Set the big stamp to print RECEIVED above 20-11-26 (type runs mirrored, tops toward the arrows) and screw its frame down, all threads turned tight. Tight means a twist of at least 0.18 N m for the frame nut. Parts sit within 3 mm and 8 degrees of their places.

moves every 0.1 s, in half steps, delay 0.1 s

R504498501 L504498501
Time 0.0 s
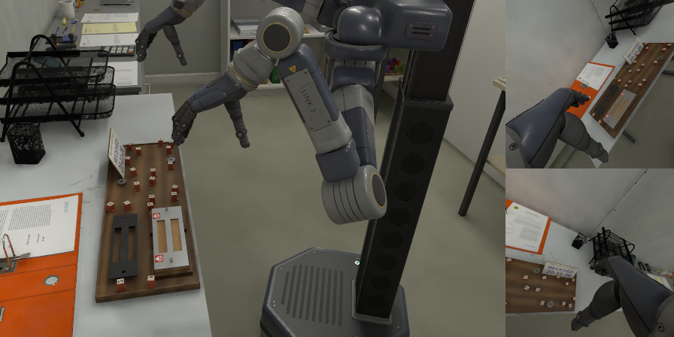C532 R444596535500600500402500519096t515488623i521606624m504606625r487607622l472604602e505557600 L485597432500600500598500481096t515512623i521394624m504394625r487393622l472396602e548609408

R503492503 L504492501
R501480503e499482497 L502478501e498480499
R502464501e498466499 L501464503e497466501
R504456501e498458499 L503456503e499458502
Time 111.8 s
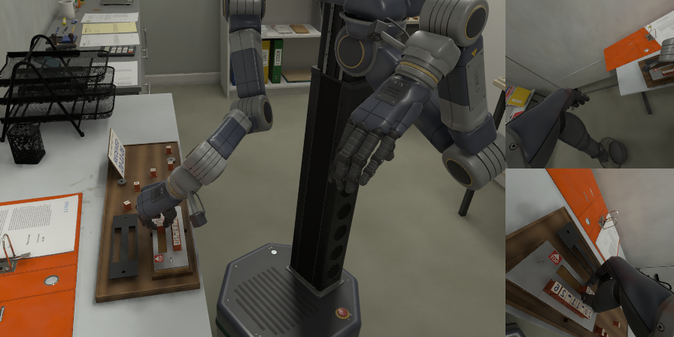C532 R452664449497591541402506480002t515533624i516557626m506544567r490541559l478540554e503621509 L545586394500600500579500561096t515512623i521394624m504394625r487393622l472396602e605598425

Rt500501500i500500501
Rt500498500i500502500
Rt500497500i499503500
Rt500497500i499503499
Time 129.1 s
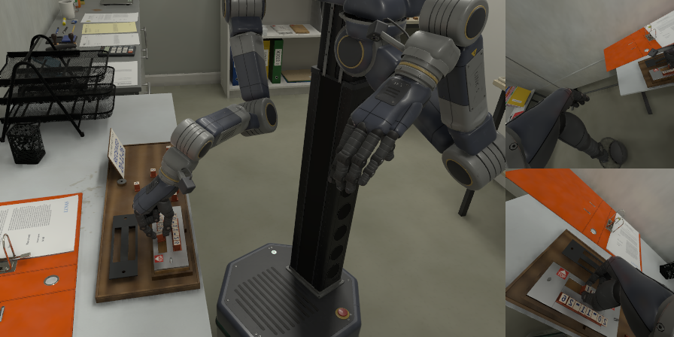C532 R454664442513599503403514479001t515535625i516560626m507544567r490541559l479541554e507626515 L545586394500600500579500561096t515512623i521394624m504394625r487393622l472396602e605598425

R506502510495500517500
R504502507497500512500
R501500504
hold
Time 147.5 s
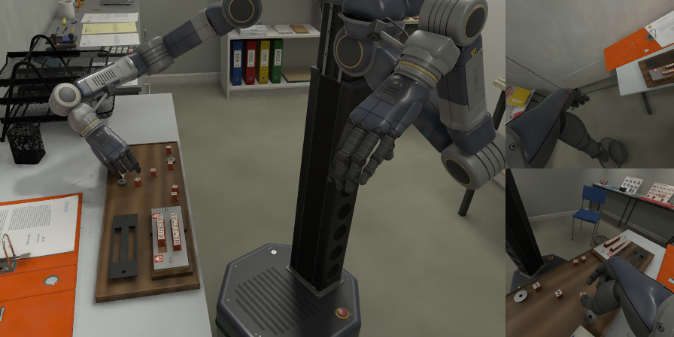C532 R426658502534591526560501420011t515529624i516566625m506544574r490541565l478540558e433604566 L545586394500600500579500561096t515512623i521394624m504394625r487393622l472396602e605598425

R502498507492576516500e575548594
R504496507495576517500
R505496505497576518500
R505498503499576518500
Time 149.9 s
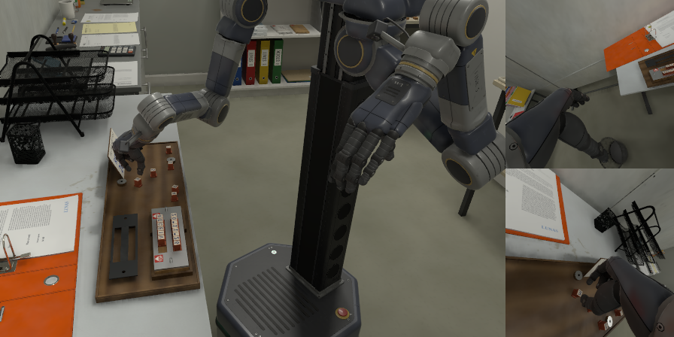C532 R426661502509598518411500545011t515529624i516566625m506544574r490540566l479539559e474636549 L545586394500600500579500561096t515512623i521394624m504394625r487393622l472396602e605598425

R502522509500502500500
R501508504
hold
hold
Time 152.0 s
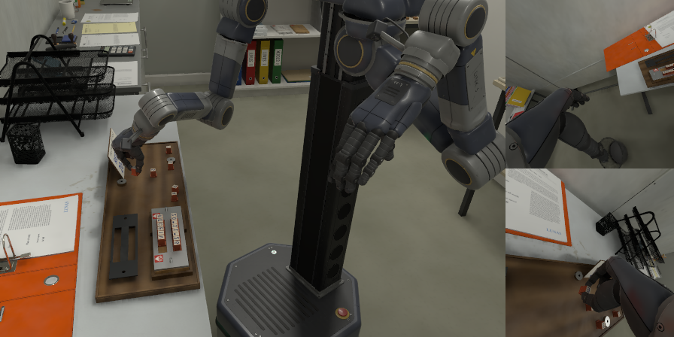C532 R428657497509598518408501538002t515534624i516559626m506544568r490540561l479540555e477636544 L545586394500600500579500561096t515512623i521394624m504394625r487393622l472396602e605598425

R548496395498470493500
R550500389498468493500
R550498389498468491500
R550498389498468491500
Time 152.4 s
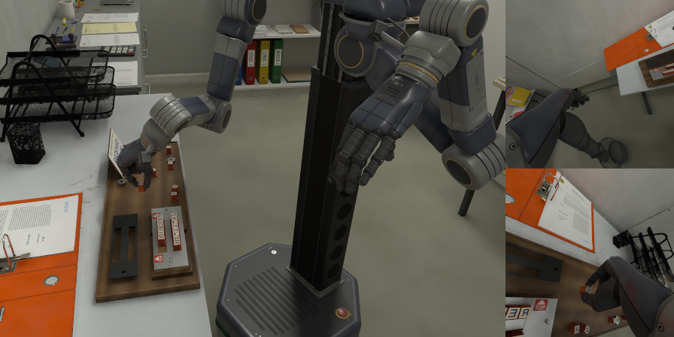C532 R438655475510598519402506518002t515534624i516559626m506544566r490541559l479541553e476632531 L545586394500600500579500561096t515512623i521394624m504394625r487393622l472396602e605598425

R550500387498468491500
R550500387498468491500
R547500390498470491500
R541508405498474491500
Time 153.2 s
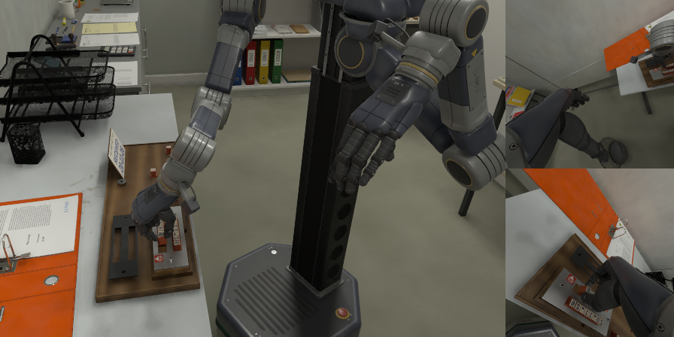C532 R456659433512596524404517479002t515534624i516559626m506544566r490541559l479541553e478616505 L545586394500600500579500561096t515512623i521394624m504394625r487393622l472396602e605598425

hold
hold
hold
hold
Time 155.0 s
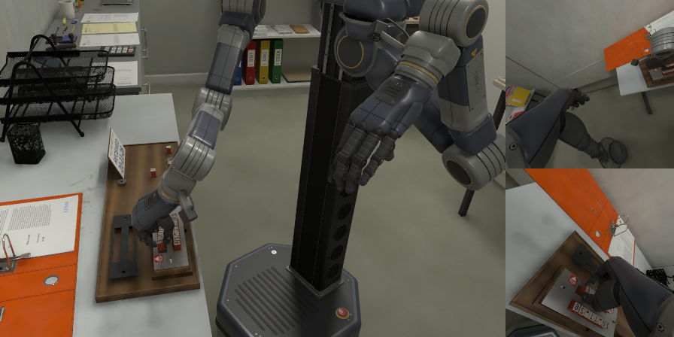C532 R455663434510597523403515482002t515534625i516558626m506544566r490541559l479541553e479617506 L545586394500600500579500561096t515512623i521394624m504394625r487393622l472396602e605598425

R502502515497500512500
R501500513
R500500508499500504500
R501498504499500502500
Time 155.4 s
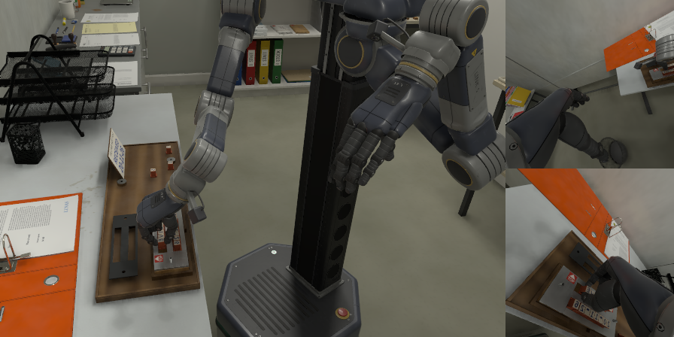C532 R455664436503598521402506482002t515534625i516558626m506544566r490541559l479541553e479620509 L545586394500600500579500561096t515512623i521394624m504394625r487393622l472396602e605598425

hold
hold
Rt501505499i501496499
Rt500502500i500499500
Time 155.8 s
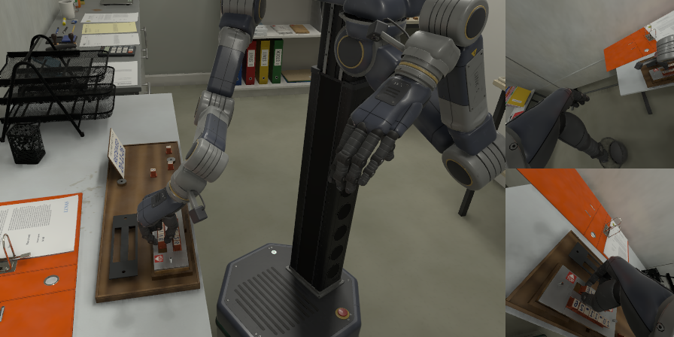C532 R455664436502598521402506482002t515534625i516558626m506544566r490541559l479541553e479620510 L545586394500600500579500561096t515512623i521394624m504394625r487393622l472396602e605598425

Rt500499500i500501500
Rt500498500i500502500
Rt500496500i500503500
hold
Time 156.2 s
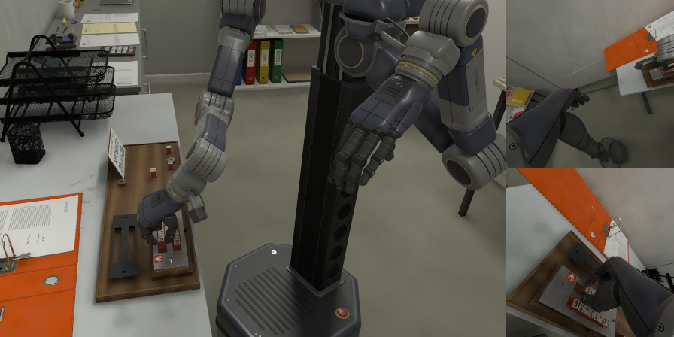C532 R455664436502598521402506482005t515532625i516560626m506544566r490541559l479541553e480620510 L545586394500600500579500561096t515512623i521394624m504394625r487393622l472396602e605598425

Rt500499500i499503500m500500502r500500501l500499501
Rm500499505r500500502
Ri499501500l500499502
Rm500500505r500500502
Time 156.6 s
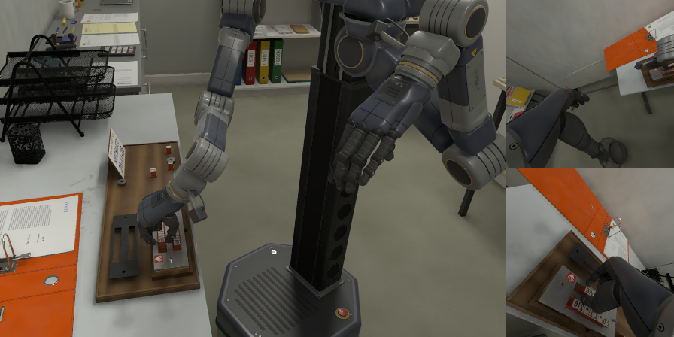C532 R455664436502598521402506482008t515530625i515563626m507543569r490541560l479540554e480620510 L545586394500600500579500561096t515512623i521394624m504394625r487393622l472396602e605598425

R499496504m500500502r500500502l500500502
R497482503i500499499m500500502
R498468506500494500500m500500502r500500502l500500502
R500474516498470499500
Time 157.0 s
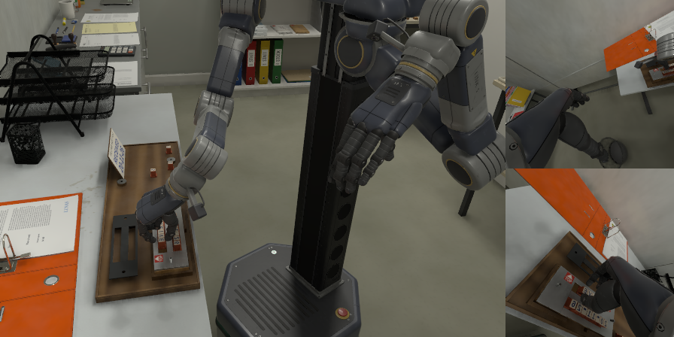C532 R455661437502598521402506481007t515531625i515563625m507543573r491541562l478540556e479620510 L545586394500600500579500561096t515512623i521394624m504394625r487393622l472396602e605598425

R502488532496444499500t500498499i500503500r499500502l500500502
R502496542496430499500r499500502
R502498546496424499500t500498500
R502500546496420499500
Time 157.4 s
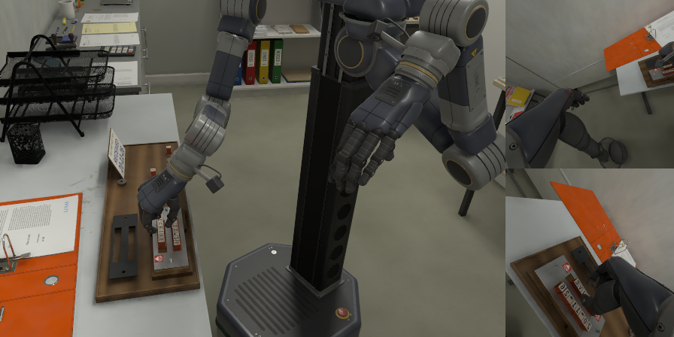C532 R455659443494598518419505441010t515529624i515565625m507543574r490541565l478540558e477628523 L545586394500600500579500561096t515512623i521394624m504394625r487393622l472396602e605598425

R502500546496420499500r500499501l501499501
R501498546497420497500
R501498546497420497500
R498500547499420498500
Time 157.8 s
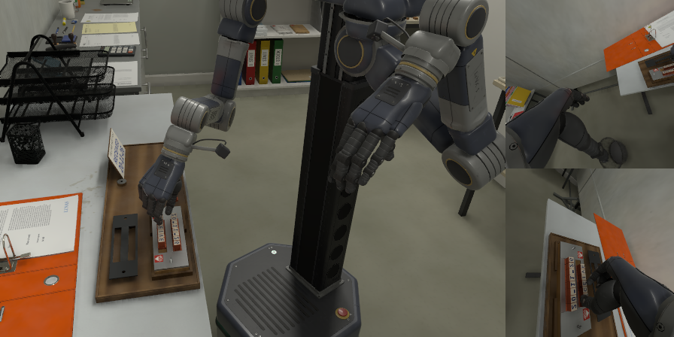C532 R455658452487599509468504406011t515528625i515565625m507543574r490540566l479539559e479636542 L545586394500600500579500561096t515512623i521394624m504394625r487393622l472396602e605598425

R498500547499420496500
R499500545499420496500
R499500545501420496500
R499500545502420494500
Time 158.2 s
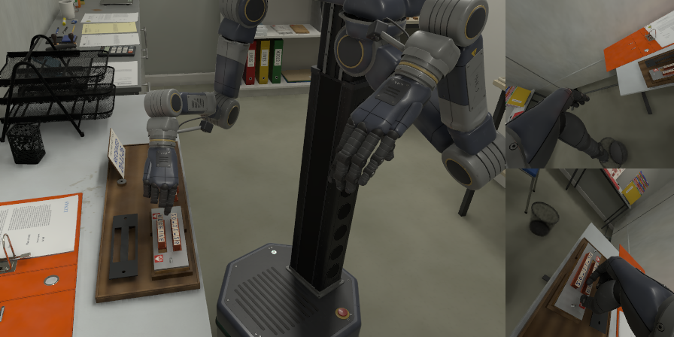C532 R455658462487599499527503404011t515528625i515565625m507543574r490540566l479539559e481638550 L545586394500600500579500561096t515512623i521394624m504394625r487393622l472396602e605598425

R497500545503420495500
R498500547503418497500
R498500547503418497500e443480487
R499500545505420497500e442476485
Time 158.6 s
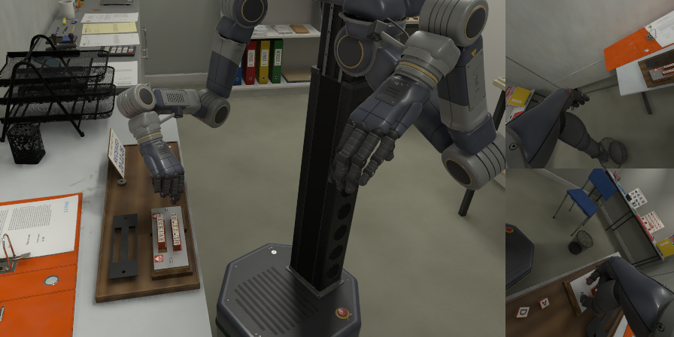C532 R455658471492599493578502437011t515528625i515565625m507543574r490540566l479539559e474636548 L545586394500600500579500561096t515512623i521394624m504394625r487393622l472396602e605598425

R497502545507420498500
R497500545507418498500e442468485
R497498543507418498500e426460497
R497498543508420500500e411446508
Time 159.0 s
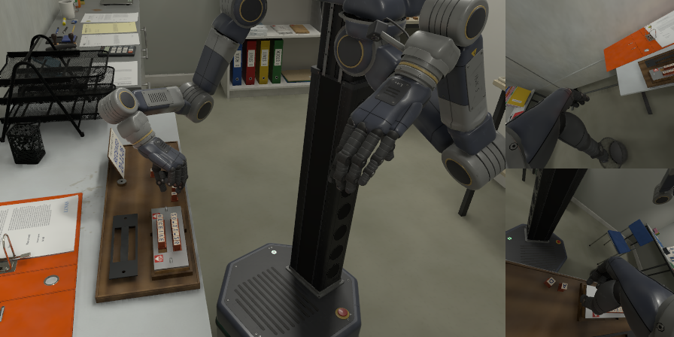C532 R454658480498600493600501493011t515528625i515565625m507543574r490540566l479539559e462630545 L545586394500600500579500561096t515512623i521394624m504394625r487393622l472396602e605598425

R497500545508420502500e406432511
R496502547506420502500e414424506
R498502547506422500500e428426498
R499508543506426502500e447438488
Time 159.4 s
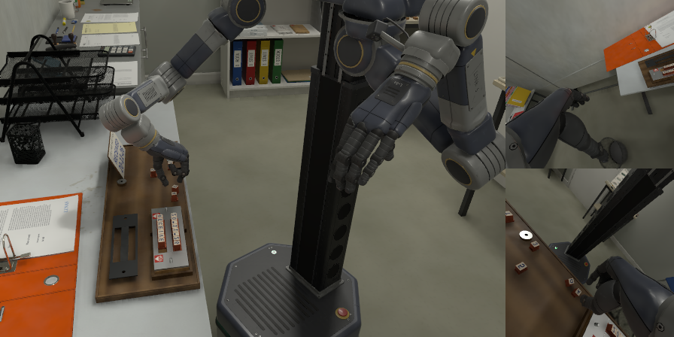C532 R454659489500600496586502552011t515528625i515565625m507543574r490540566l479539559e443617548 L545586394500600500579500561096t515512623i521394624m504394625r487393622l472396602e605598425

R499516537505434503500e462448486
R498526524504456501500e476462488
R499532512502480501500e487476488
R498522506500492500500e494488492
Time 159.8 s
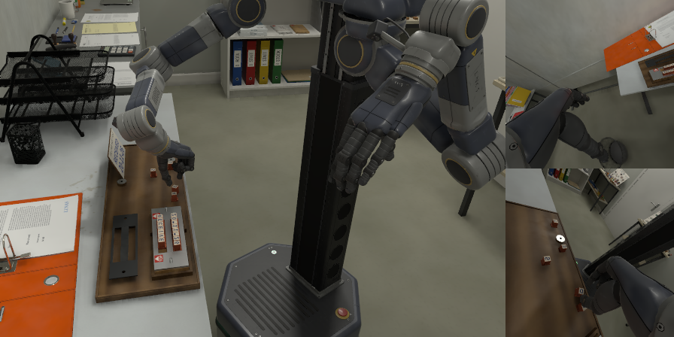C532 R454663495500600500558500582011t515528625i515565625m507543574r490540566l479539559e434606546 L545586394500600500579500561096t515512623i521394624m504394625r487393622l472396602e605598425

R499506502500498500500
R501498502
R501498502
R501502502
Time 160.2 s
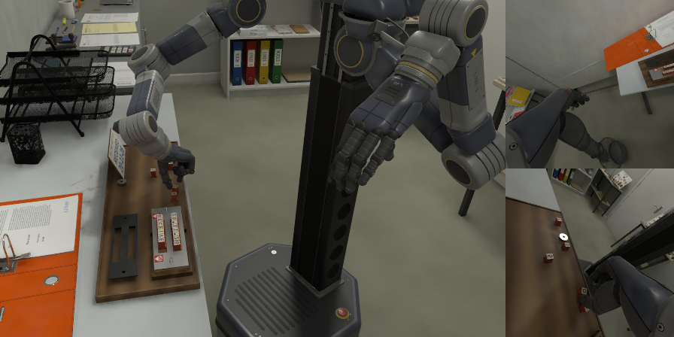C532 R454665496500600500556500583011t515528625i515565625m507543574r490540566l479539559e433604545 L545586394500600500579500561096t515512623i521394624m504394625r487393622l472396602e605598425

R499514502e497494495
R499526502t500505500i500497500e494488492
R499520502t500506500i500496500e495490495
Rt500506500i500496500
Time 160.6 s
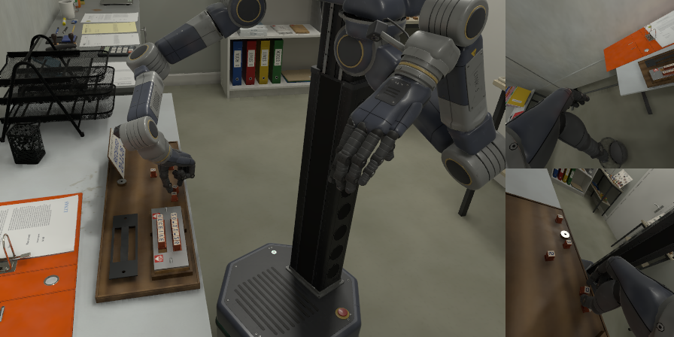C532 R454669496500600500556500583008t515530625i515564625m507543574r490540566l479539559e433603544 L545586394500600500579500561096t515512623i521394624m504394625r487393622l472396602e605598425

Rt500505500i500495500
Rt500505500i500495500
Rt500502499i500499499
Rt501506498i501495498m500500499r500501499l500500499
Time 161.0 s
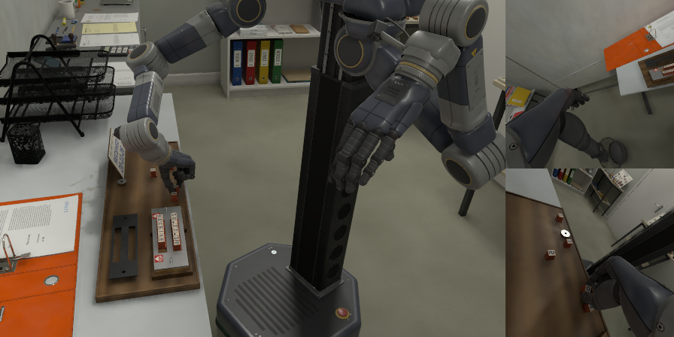C532 R454669496500600500556500583002t515535625i515561626m507543574r490540566l479539559e433603544 L545586394500600500579500561096t515512623i521394624m504394625r487393622l472396602e605598425

Rm500500497r500500497l500500497
R499496502t500506498i501494499
R499482502m500500497r500500497e490482497
R501464502500502500500m500500497r500500497l501501498e480464497
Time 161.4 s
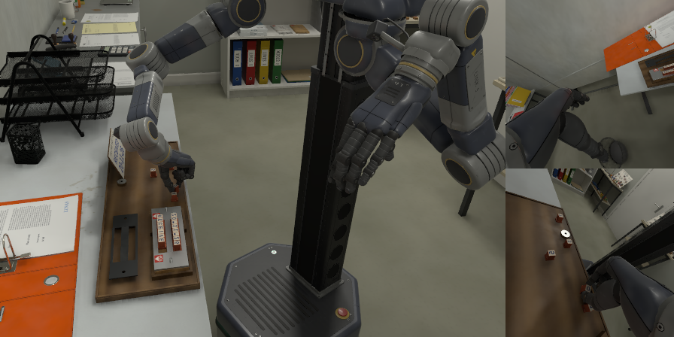C532 R454668496500600500556500583001t515536624i516561625m507544572r490540563l478539557e433603544 L545586394500600500579500561096t515512623i521394624m504394625r487393622l472396602e605598425

R501444498500508500500i501494498m500500497l501501498e474448497
R500434492498520499500e471436499
R501452480498544501500m500500497r500501498l500501498e480454505
R504478468498566501500e494492517
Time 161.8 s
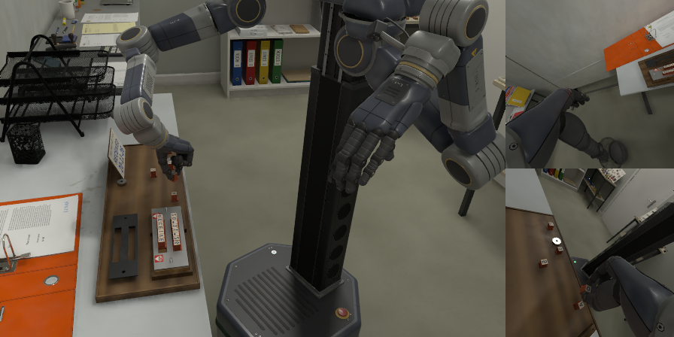C532 R454656494499600499566501575001t515535624i516560625m507544568r490540561l479540555e427592544 L545586394500600500579500561096t515512623i521394624m504394625r487393622l472396602e605598425

R502492461498576501500e500512525
R502498461498578501500e503520530
R502500461498578501500e510532534
R504500462498578501500e511534536
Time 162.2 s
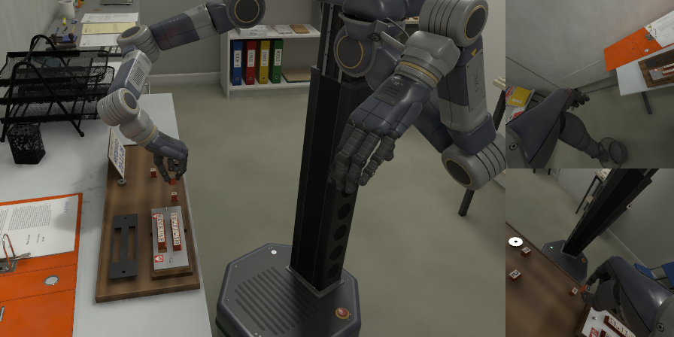C532 R454655485497600499596503527001t515535624i516560625m507544566r490541559l478541554e427592548 L545586394500600500579500561096t515512623i521394624m504394625r487393622l472396602e605598425

R502500459497578503500e509526536
R502498459497578503500e508520533
R504498460499578504500e506516531
R502500461499578504500e506514524
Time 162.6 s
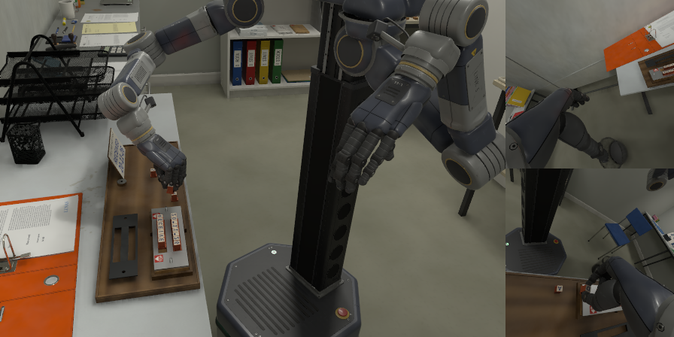C532 R455655475495600501595505468001t515535624i516560625m507544566r490541559l478541554e429598555 L545586394500600500579500561096t515512623i521394624m504394625r487393622l472396602e605598425

R502500461499578504500e506510518
R504500460501578504500
R504500460501578504500
R502500459501578502500
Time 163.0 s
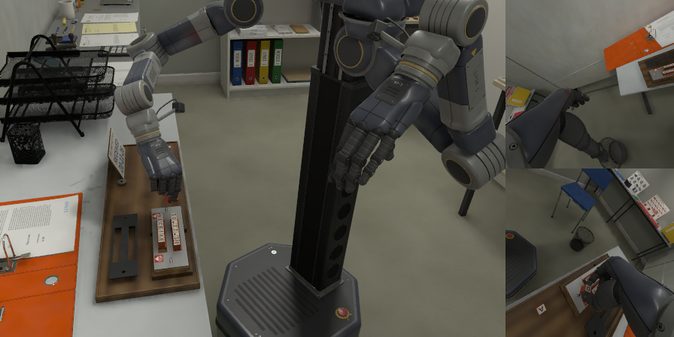C532 R455655466494600506560508420001t515535624i516560625m507544566r490541559l478541554e430600559 L545586394500600500579500561096t515512623i521394624m504394625r487393622l472396602e605598425

R502500459501578502500
R502498459501578502500
R502498459501578502500
R502500459503578503500e520520439
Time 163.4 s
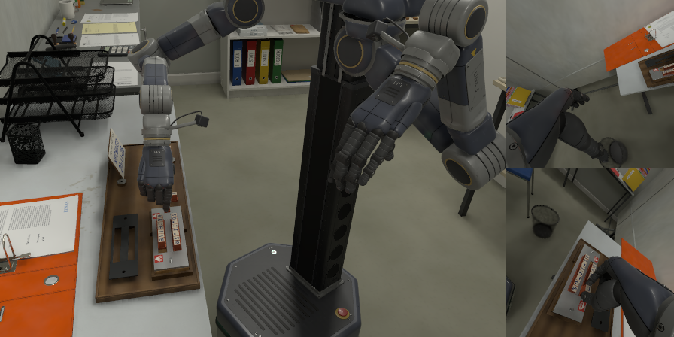C532 R455655457498599510505510401001t515535624i516560625m507544566r490541559l478541554e431603554 L545586394500600500579500561096t515512623i521394624m504394625r487393622l472396602e605598425

R500500459503580503500e523514429
R500500459504580501500e526512422
R500500461504578501500e532508417
R499500463504578501500e535502414
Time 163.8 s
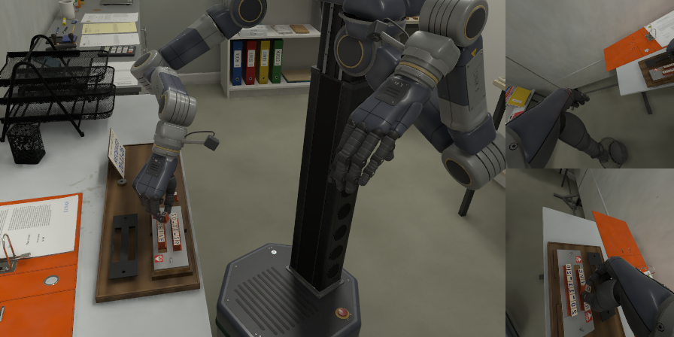C532 R456655447505599512448513416001t515535624i516560625m507544566r490541559l478541554e436607539 L545586394500600500579500561096t515512623i521394624m504394625r487393622l472396602e605598425

R499498463502580501500e539494413
R502498461502580501500e545490415
R502498461502578499500e551484416
R501500465502576499500e554480421
